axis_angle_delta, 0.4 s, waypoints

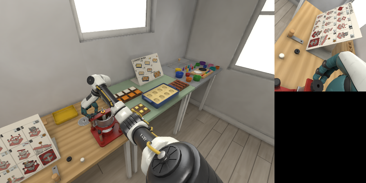R 545 -382 225, 0 0 -100, 50 87 0, 20, tips 14 26 124, 25 60 126, 6 62 125, -10 43 56, -22 42 51. Base. Camera 39 -81 746, 43 -71 -56, -86 -52 0

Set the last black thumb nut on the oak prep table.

position: 0.0 0.1 0.1; rotation: 0.51 0.84 0.19 0.1; gripper: 0.5; thumb: 0.2 1.0 -0.2; index: -0.1 -0.6 -0.2; middle: 0.0 -0.5 -0.2; ring: 0.0 0.0 0.0; little: 0.0 0.0 0.0
base: 0.0 0.0 0.0
